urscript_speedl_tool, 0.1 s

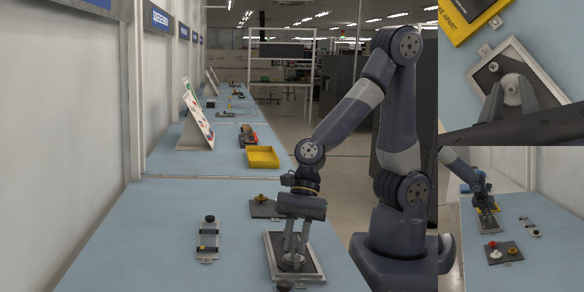R 178 434 938, -21 86 -46, -91 0 41, 24. Camera 481, 0 21 98, 100 -2 0

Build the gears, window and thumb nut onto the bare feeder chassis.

speedl(in_tool([0.006, -0.003, -0.010, 0.00, 0.00, 0.00]), a=5)
rq_move(200)
